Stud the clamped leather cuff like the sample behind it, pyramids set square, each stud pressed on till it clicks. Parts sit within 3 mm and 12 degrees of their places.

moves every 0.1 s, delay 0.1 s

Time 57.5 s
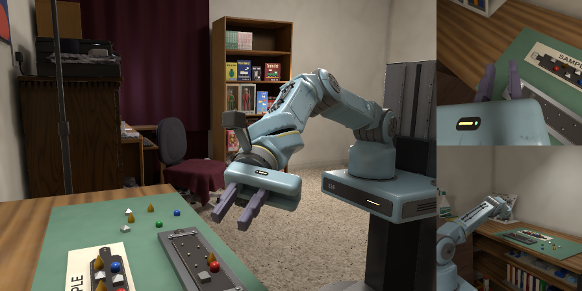C510 R501540347456536418410486542024e562503458

R505498501497487504500e498497503
R497503509499490501500
R495507514502491499500
R495509517504492498500
R495511519506493497500
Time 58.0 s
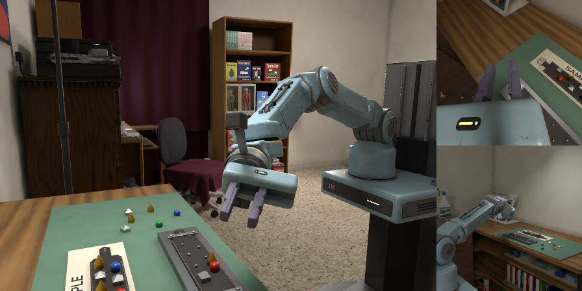C510 R502541350473534410404483522024e561501460

R495514520507493496500
R496516522509494495500
R495516524510496495500
R495515525511497495500
R494515525511497494500
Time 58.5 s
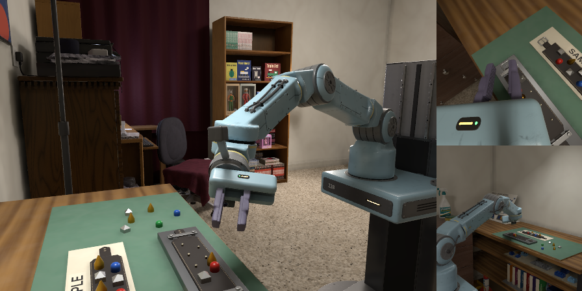C510 R500549362486549414401489510024e560499462

R494514525511498495500
R495513524511500495500
R495511523510500496500
R495510521509500496500
R495508519508501497500
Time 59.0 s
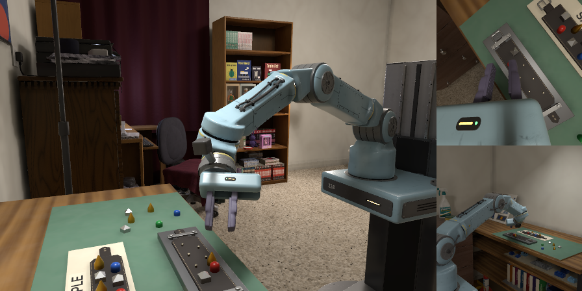C510 R497556376493566425400497506024e559497464

R496506515507501498500
R498504512505501498500
R498503508503501498500
R498501505
R499501501501500500500
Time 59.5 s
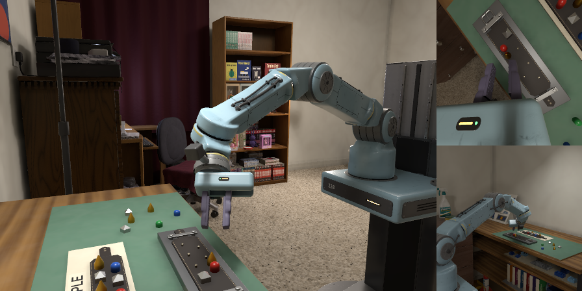C510 R495558383495573432400500508024e559496464

hold
R501500499
hold
R500502498
R499509492
R498518487
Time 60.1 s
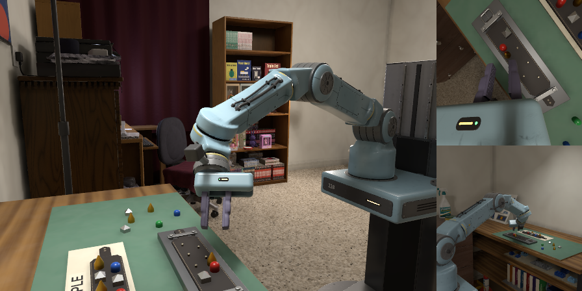C510 R495558382495574433400500508024e559497464

R498524486
R499523489
R500519493
R500513497
R499506499
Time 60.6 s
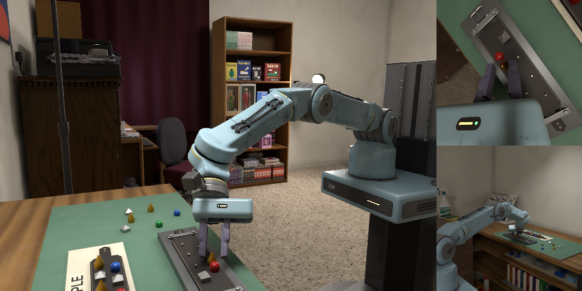C510 R494569376495574433400500508024e558510460

hold
hold
R500500500
R500498500
hold
hold
